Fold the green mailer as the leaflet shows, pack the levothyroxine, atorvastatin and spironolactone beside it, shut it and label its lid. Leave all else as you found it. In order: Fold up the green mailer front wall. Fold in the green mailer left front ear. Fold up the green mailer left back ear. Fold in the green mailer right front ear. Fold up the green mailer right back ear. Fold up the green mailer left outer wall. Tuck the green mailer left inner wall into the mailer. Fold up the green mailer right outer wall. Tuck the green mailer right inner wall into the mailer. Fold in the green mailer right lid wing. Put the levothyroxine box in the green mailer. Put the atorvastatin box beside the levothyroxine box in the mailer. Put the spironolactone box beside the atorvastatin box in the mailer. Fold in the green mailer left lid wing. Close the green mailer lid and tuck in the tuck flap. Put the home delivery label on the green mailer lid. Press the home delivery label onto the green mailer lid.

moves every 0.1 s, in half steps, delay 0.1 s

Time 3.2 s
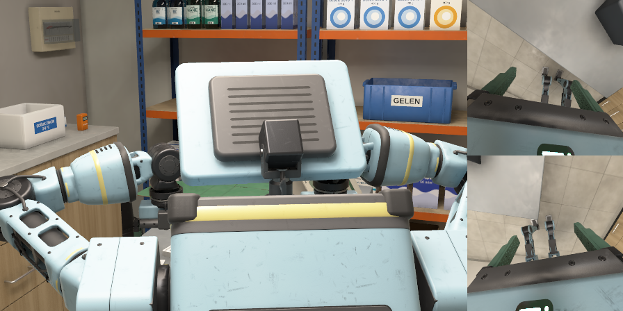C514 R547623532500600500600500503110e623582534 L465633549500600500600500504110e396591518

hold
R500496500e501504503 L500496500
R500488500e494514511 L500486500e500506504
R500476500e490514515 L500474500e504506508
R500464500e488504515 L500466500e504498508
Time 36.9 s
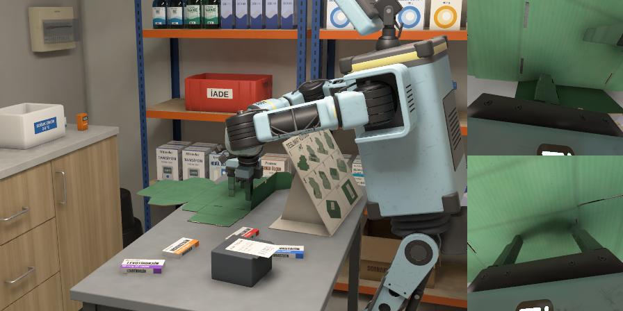C514 R505660761499600501541499591096e574578783 L510653724502599517542484590000e508579640

L382490473488500504500e497480503
L390506468483500506500e498486516
L401510467478498509500e502490529
L406512467474498512500e507494539
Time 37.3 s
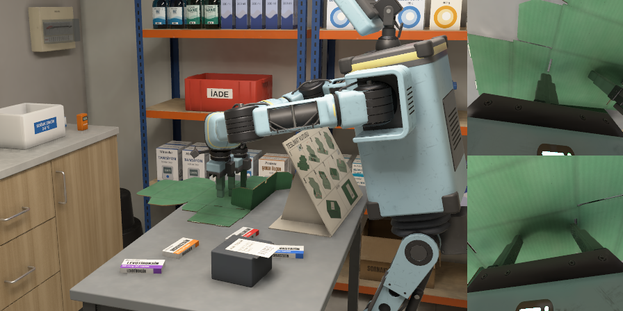C514 R505660761499600501541499591096e574578783 L488652718498600507542495591000e508576641

L406512467476498512500e509498544
L408512468476498512500
L411516469475500510500
L443524481485500507500
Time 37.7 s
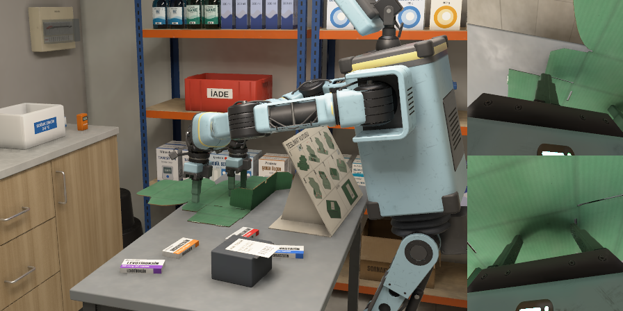C514 R505660761499600501541499591096e574578783 L466654709488598486540518590000e511577655

L479534494494500504500
L494540500
L497540501
L499526502
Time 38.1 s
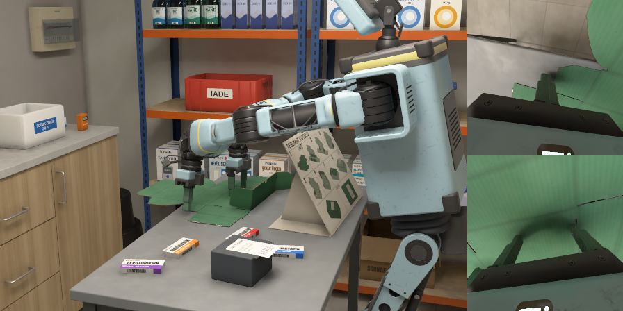C514 R505660761499600501541499591096e574578783 L463661708487598483540521589000e513582659

hold
hold
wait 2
L504508517
L510502529500498500500
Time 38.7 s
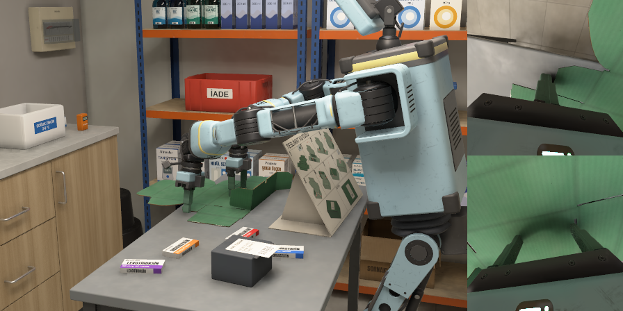C514 R505660761498600501541499591096e574578783 L464661709486598483539521589000e514582660

L512498530
L505492515
L504476517498500499500
L508464520496500500500
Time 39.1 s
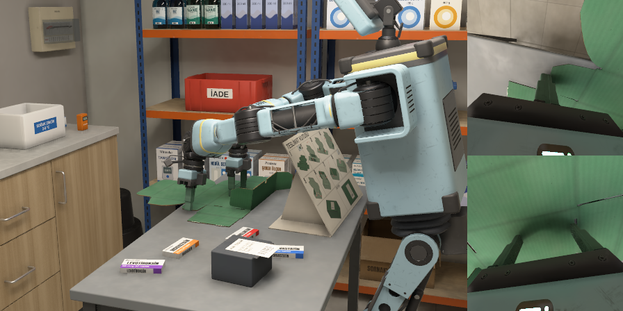C514 R505660761499600501541499591096e574578783 L465659711486597482538522590000e514581661

L510458529492500504500
L513464533490500505500
L506492517500502500500
L497526497513502494500e485504471
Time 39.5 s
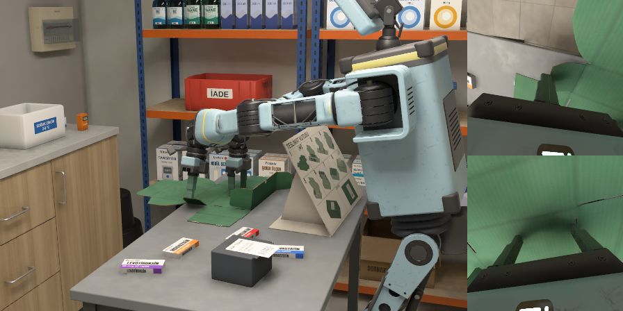C514 R505660761498600501541499591096e574578783 L466650714483595474537531588000e516577666

L486552475523502489500e478516445
L483556470526502486500e478522434
L493536491526500488500e487520450
L508514520523500489500e495512474
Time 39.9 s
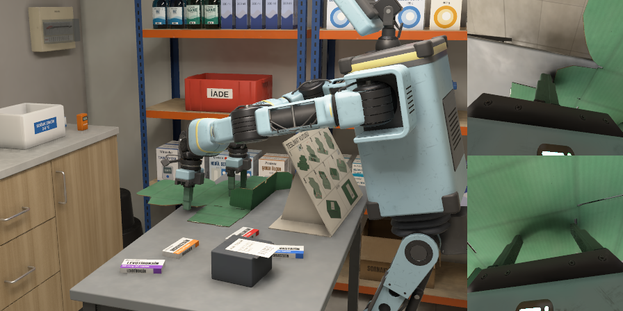C514 R505660761499600501541499591096e574578783 L464660709490599490540514591000e512580656

L508488529515502493500
L506474524
L510464529505500498500
L515462535508500496500
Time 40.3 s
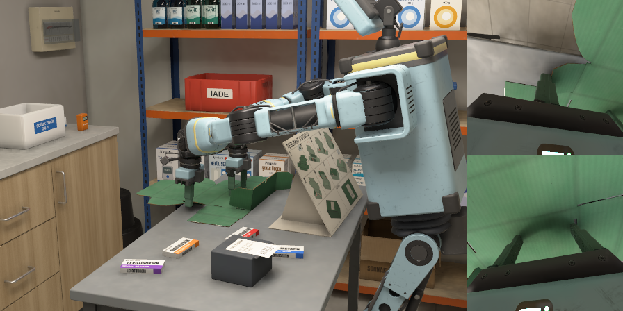C514 R505660761499600501541499591096e574578783 L466654713494600500541503591000e510579652

L516470542508500495500
L519478547508500496500
L522490551504500501500
L519494552499500508500
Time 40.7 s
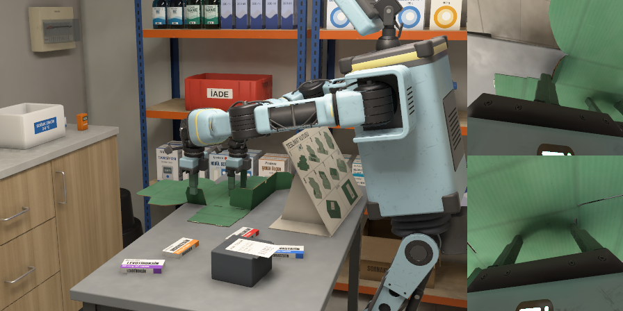C514 R505660761499600501541499591096e574578783 L469649721496600505541497591000e511577654

L519498552502500505500
L520502550511500500500e506498517
L517514547520502499500e501506498
L514524542527504497500e499522485
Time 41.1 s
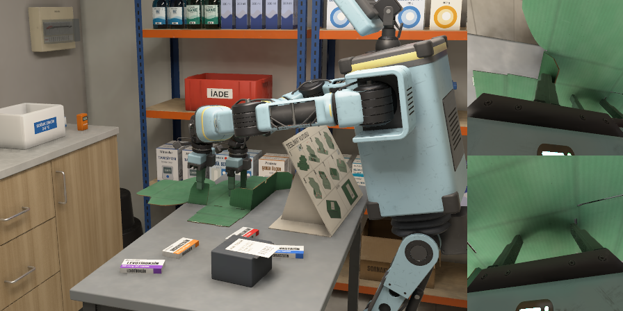C514 R505660761499600501541499591096e574578783 L474648732493599510541494591000e512576660

L512536532526502493500e503532486
L507542526520502492500
L506548519510502495500
L504546512
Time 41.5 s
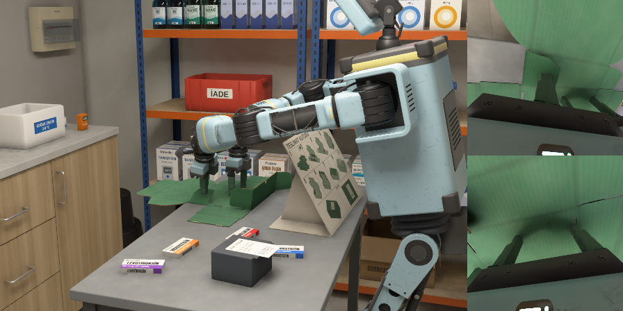C514 R505660761499600501541499591096e574578783 L477656739497596527543477587000e513582658

L500530506
R503528499 L497510501
R503510499 L495480496
R506486500498498499460 L490446486
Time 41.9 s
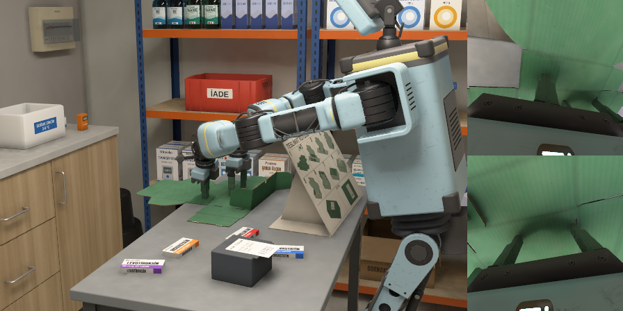C514 R505660761499600501541499591096e574578783 L478658740497596528543476587000e515585660

R522458508495498502460 L479424464
R539434515492500505460 L479426447498500499500
R551434519492500504468e545450568 L495434445484500498500e483450470
R551440519491500501460e546454560 L515442459470498500540e491444501
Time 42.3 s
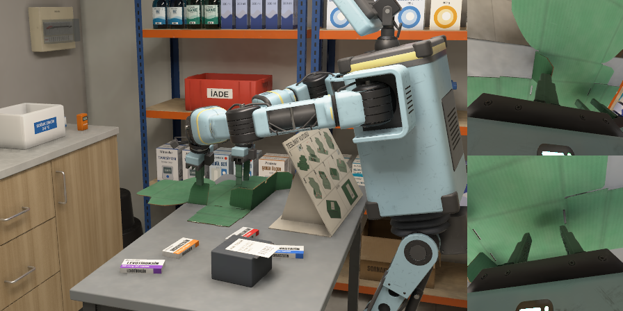C514 R511650763496600498540504591051e579572792 L474643731497597525542478588000e510578650

R558452515494502493460 L540470485474496507540
R572466508499500485471 L561498508486496516540
R578472503503500482500 L571508516492498521540
R578474502504500482500 L571508522495498519540
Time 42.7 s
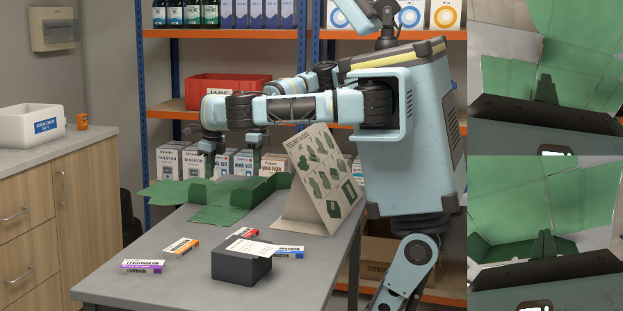C514 R525639766502600495541503591000e588563803 L484637729489599510541495591000e508569649

R586490492505498481500 L574522536498500512540
R588506486508498479500 L569534545499500504540e517512547
R557508489506498485500 L544526531498500499540
L514508509500500500540
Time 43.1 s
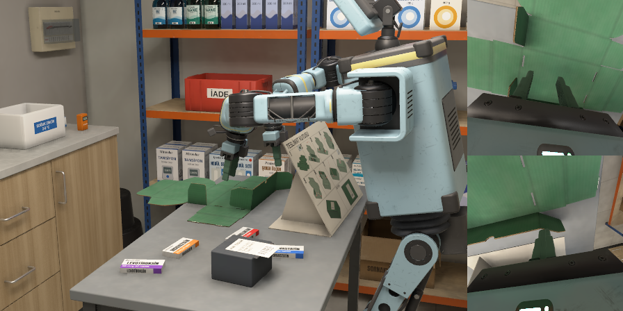C514 R543637764515599500540494592000e594559808 L499641737481598509541500591053e510569656

R501504498 L501504498501500498535
hold
hold
hold
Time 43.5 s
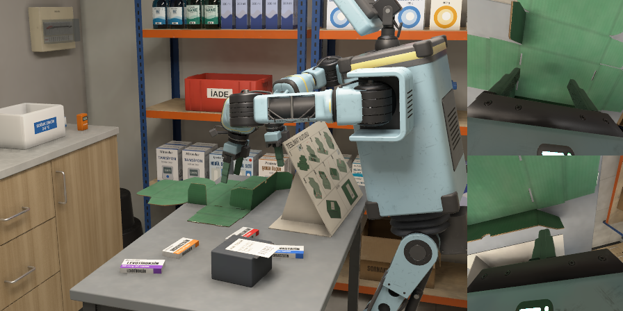C514 R544637764517599501539493592000e594559808 L499641737481598509541500591096e511569657

hold
R500504500 L503504499
hold
hold
hold
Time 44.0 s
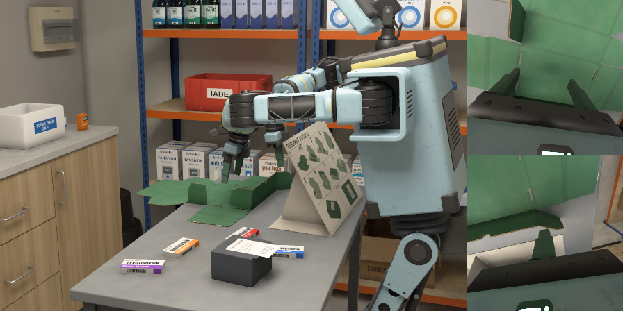C514 R544638764517599500539493592000e594559808 L500642737481598509541500591096e511570657

R544506491504500491500 L500538500
R580516485508498484500e506498507 L500574500
R557544489507498488500e494514498 L503584499
R519570494505498493500e483534487 L500572500
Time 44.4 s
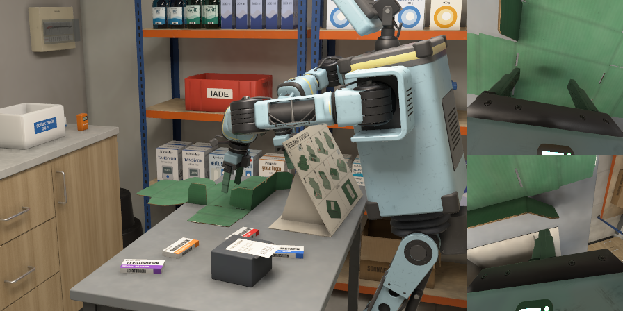C514 R554641762523597504538487592000e595559809 L500652737482598509541500591096e512574658

R501582498503498497500e479544482 L497558501
R496580505504500500500 L500544500
R487550529506500507500 L501526498
R472520553505498515500 L501526498
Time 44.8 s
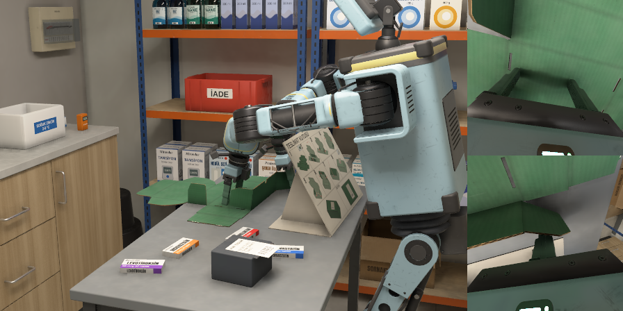C514 R555657763525597508537483591000e591567805 L500660737481598509541500591096e514580660

R458504561498486529500
R451500552490468537500
R448498536487442529500
R447498523489422517500
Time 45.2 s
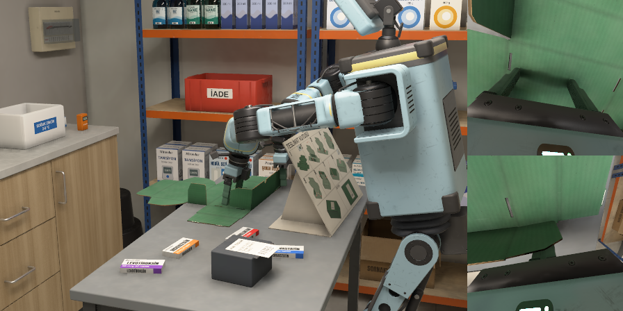C514 R546658775502600507523493597000e598567811 L500660737481598509541500591096e514580660

R445498509489426511500
R445498499491446507500e485500490
R444500483487486506500
R445498471483528506500
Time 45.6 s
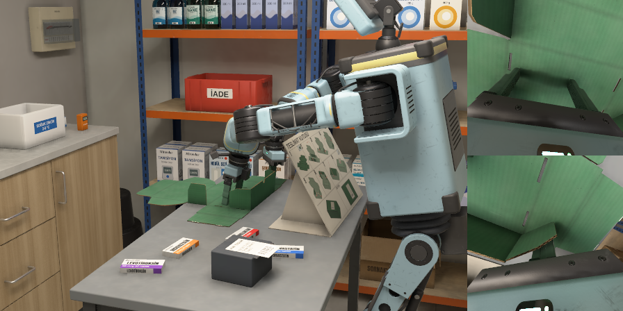C514 R533658775493600496479503598000e597569810 L500660737481598509541500591096e514581660

R456500458482556502500
R466498447484566498500
R481500442487564495500
R496500443491558495500
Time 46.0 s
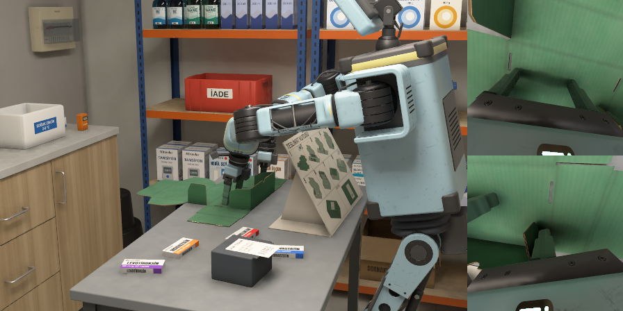C514 R527658765490599489518513597000e594571807 L500660737481598509541500591096e514581660

R507500447495536496500e483496487
R513500454e486492491
R511500470498502499500
R503500493
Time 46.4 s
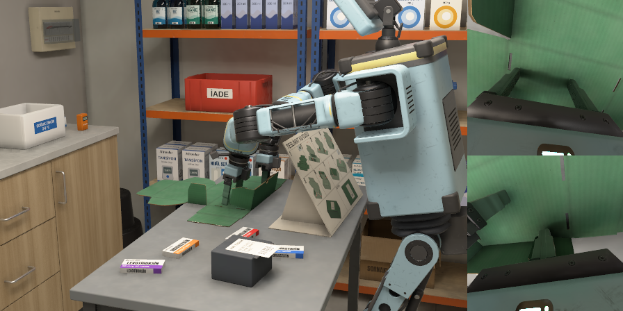C514 R529658754489599488539516591000e590571804 L500660737481598509541500591096e513581660

R482480525
R461458554500500500500
R448464581505500498500
R444488603510500495500
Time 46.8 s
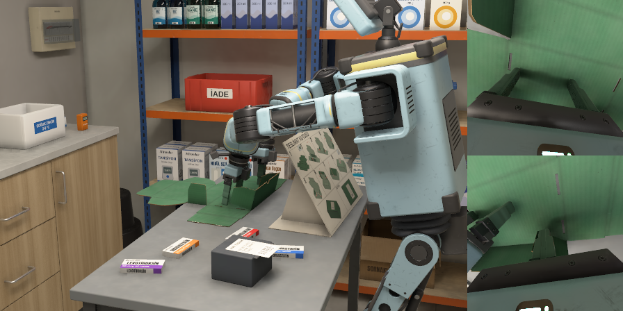C514 R524652761489599488540515591000e591569805 L500660737481598509541500591096e513581660

R450504605515500493500
R458510600522502491500
R463510593526502488500
R463512593526502488500
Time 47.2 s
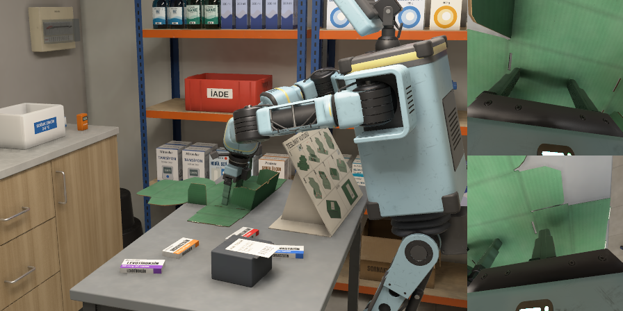C514 R514652783495600501541501591000e587569802 L500660737481598509541500591096e513581660

R464512591525502490500
R465512587525500490500
R474518563520500492500
R488530526
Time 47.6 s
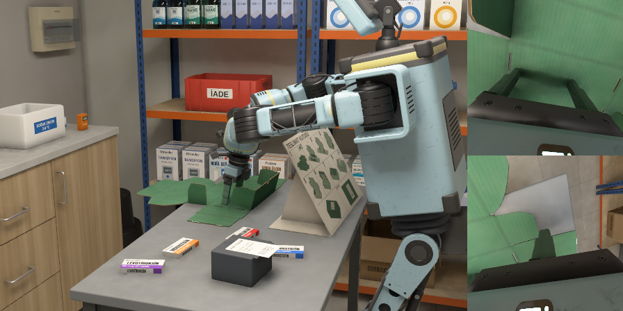C514 R507654802503598519541482589000e578573791 L500660737481598509541500591096e513581660

R497538507
R497540503
R496530500
hold
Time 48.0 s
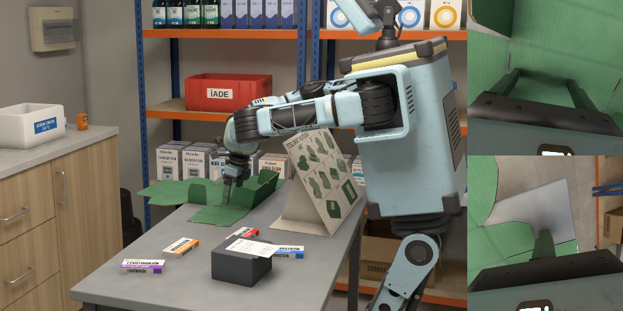C514 R507660804504598521541479589000e576579785 L500660737481598509541500591096e513581660

hold
hold
hold
R491512484 L501528498
R486504469500500500500 L501530498
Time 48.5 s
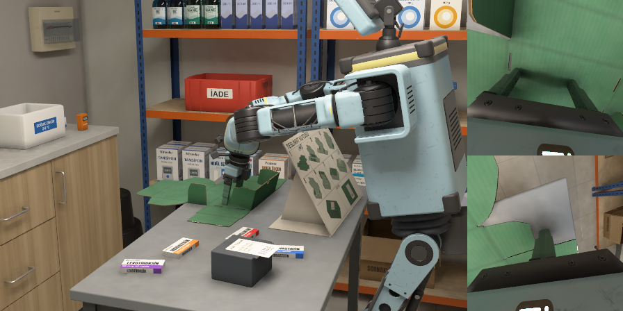C514 R507660804504598521541479589000e576579785 L500660737480598509541500591096e514581660

R485500467
R489494483
R492478488503500499500
R489464485505500498500
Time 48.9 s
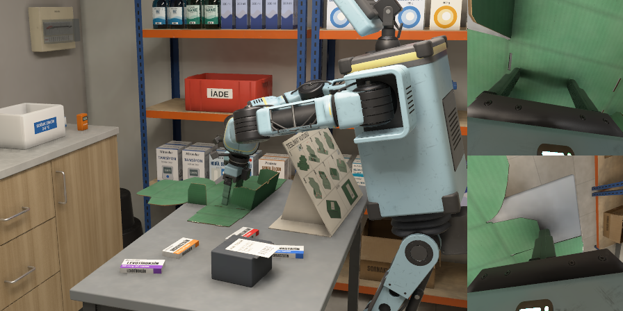C514 R505659800505597522541478588000e575579784 L500660737481598509541500591096e513581660

R486458475508500496500
R485462471510500495500
R490492486500500500500
R500528506487500506500
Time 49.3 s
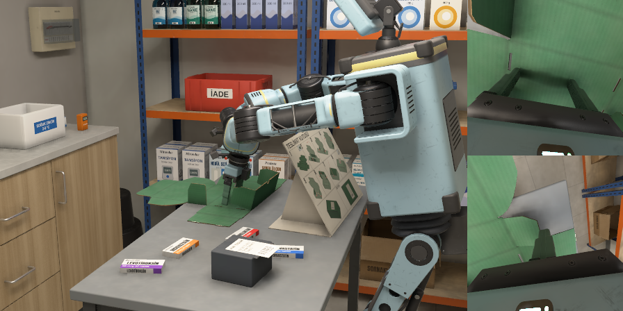C514 R504650798508595529541470586000e573573782 L499660737481598509541500591096e514581660

R509552527478498509500
R513554535472498511500
R503534514474500512500
R489512485477500511500 L501530498
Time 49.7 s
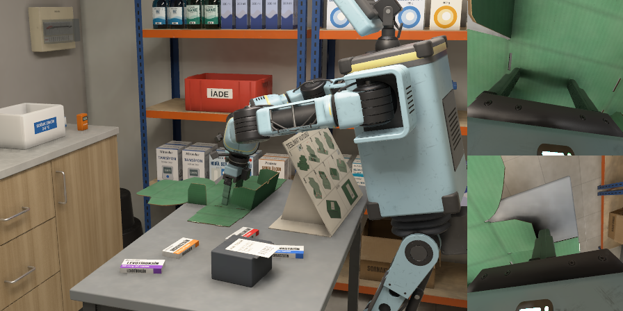C514 R507659803501599514541487590000e577578788 L499660737481598509541500591096e513581660

R485490473485498507500
R488474481
R486464474495500502500
R484464468492500504500
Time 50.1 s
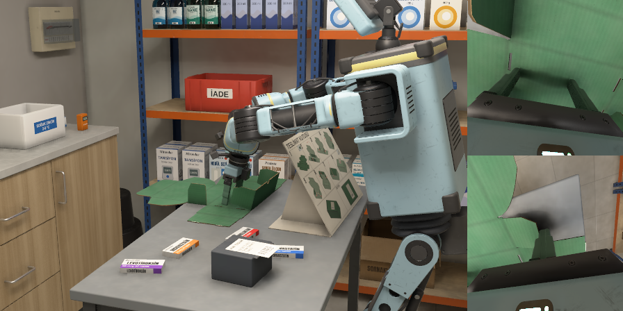C514 R505655799496600506541496591000e579577791 L499660737481598508541500591096e513581660

R481470461490498503500
R478478456492498504500
R475488448499500504500e485484482
R475494448505500504500e482484478
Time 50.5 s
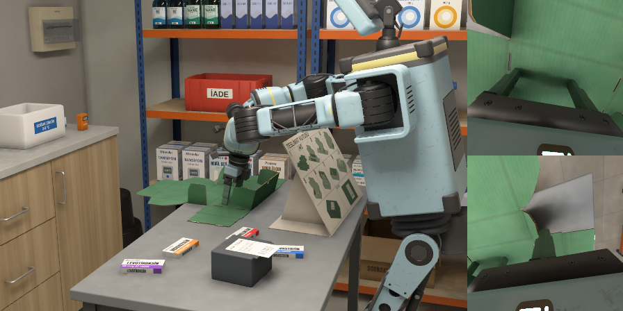C514 R500648789493600501541502591000e578572790 L499660737481598508541500591096e514581660

R474496450503500510500
R477504453496500516500
R477512459488498521500
R478524462482496521500
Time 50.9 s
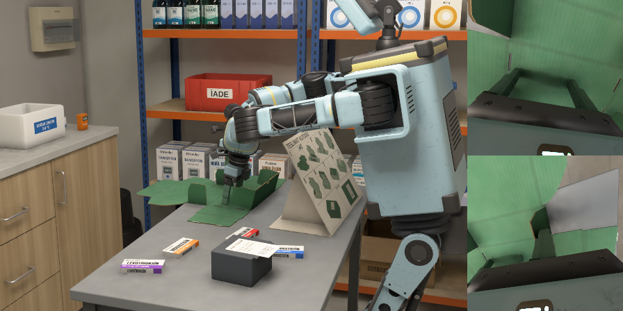C514 R496648779484599500540506591000e577571789 L499660737481598509541500591096e514581660

R481534470479496516500
R486542475481496510500
R489546483489498507500
R493546491
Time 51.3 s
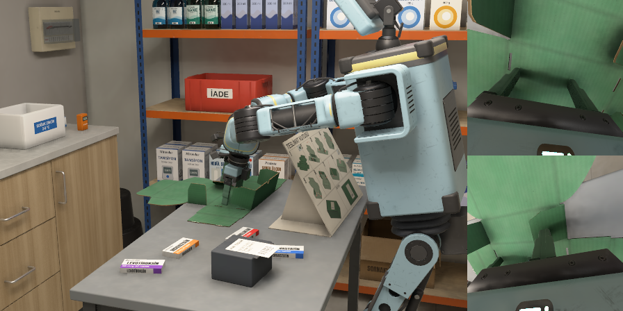C514 R493656772473595486536523590000e579579790 L499660737481598509541500591096e514581660

R495530496
R497510501
R500482506
R504450517
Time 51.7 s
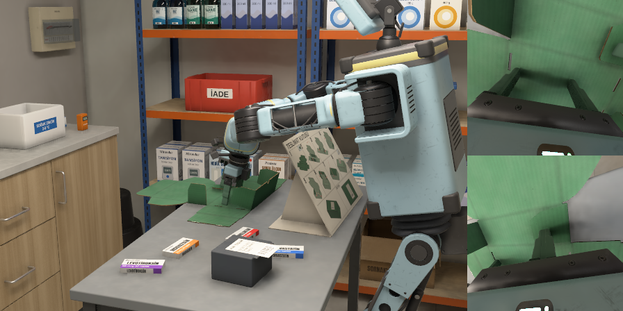C514 R493658772473595486536524590000e579580789 L499660737481598509541500591096e514581660

R511428538
R519432552501500498540
R505452544512502496540
R485464529527506497540
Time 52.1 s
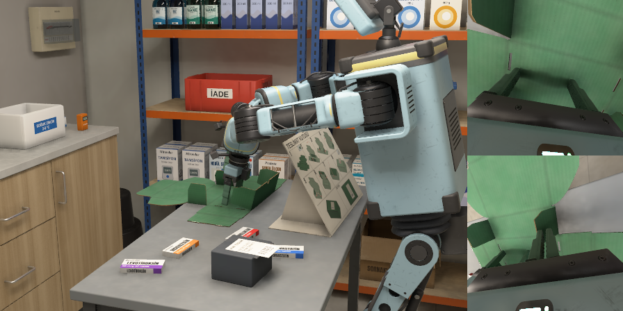C514 R496643780473596488536522591013e583572797 L499660737481598509541500591096e514581660

R477470517533506497532
R478478518531506497500
R484524515518504498500
R487566512506502500460
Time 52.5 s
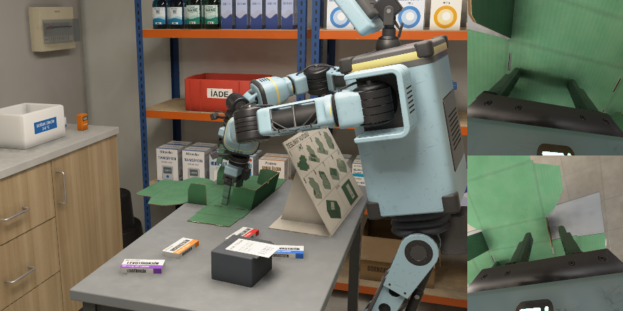C514 R492637784474596510540501592053e579565793 L499660737481598509541500591096e514581660

R494576511
R495552507500500500500
R499530504
hold
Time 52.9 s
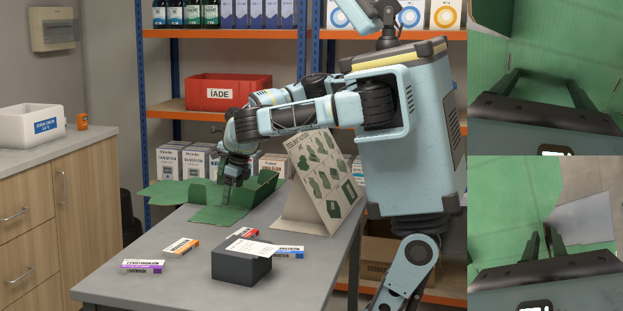C514 R491651785475596511541500591017e577572789 L499660737481598508541500591096e514581660

hold
R499504502500500500488
hold
R499504504
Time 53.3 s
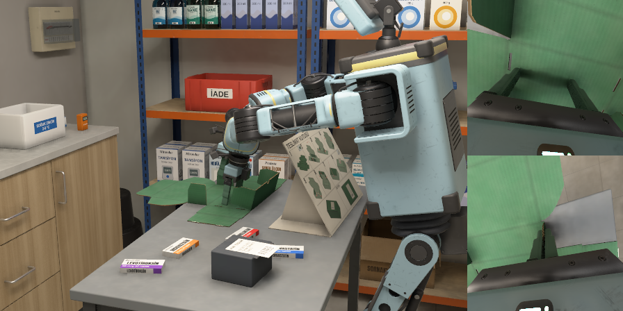C514 R491651785474596511541500591002e577573789 L499660737481598509541500591096e514581660

hold
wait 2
R509494499501500498504
R522484493e511472521
R533476487e517464528
